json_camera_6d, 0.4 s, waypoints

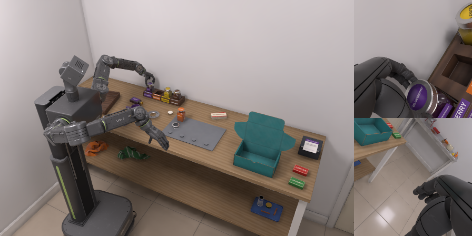R -94 133 1581, 2 81 59, 94 19 -28, 81, tips 13 -10 103, 18 89 104, 3 90 105, -11 90 102, -24 88 86. L -217 -277 2491, 1 81 59, -77 38 -51, 48, tips 14 -9 105, 20 -70 106, 5 -69 105, -8 -36 48, -18 -35 43. Base. Camera 1348, -2 -81 -59
{"right": {"position": [-0.094, 0.133, 1.581], "rotation": [0.339, -0.559, 0.757, 0.941, 0.186, -0.284], "gripper": 0.081, "thumb": [0.013, -0.010, 0.103], "index": [0.018, 0.089, 0.104], "middle": [0.003, 0.090, 0.105], "ring": [-0.011, 0.090, 0.102], "little": [-0.024, 0.088, 0.086]}, "left": {"position": [-0.217, -0.277, 2.491], "rotation": [0.634, 0.450, -0.629, -0.773, 0.382, -0.507], "gripper": 0.048, "thumb": [0.014, -0.009, 0.105], "index": [0.020, -0.070, 0.106], "middle": [0.005, -0.069, 0.105], "ring": [-0.008, -0.036, 0.048], "little": [-0.018, -0.035, 0.043]}, "base": [0.000, 0.000, 0.000]}

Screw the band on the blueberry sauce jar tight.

{"right": {"position": [-0.094, 0.133, 1.581], "rotation": [0.339, -0.558, 0.757, 0.940, 0.186, -0.285], "gripper": 0.081, "thumb": [0.013, -0.010, 0.103], "index": [0.018, 0.089, 0.104], "middle": [0.003, 0.090, 0.105], "ring": [-0.011, 0.090, 0.102], "little": [-0.024, 0.088, 0.086]}, "left": {"position": [-0.214, -0.273, 2.490], "rotation": [-0.076, 0.588, -0.805, -0.997, -0.030, 0.072], "gripper": 0.033, "thumb": [0.012, -0.014, 0.104], "index": [0.020, -0.067, 0.106], "middle": [0.005, -0.066, 0.105], "ring": [-0.008, -0.036, 0.048], "little": [-0.018, -0.035, 0.043]}, "base": [0.000, 0.000, 0.000]}
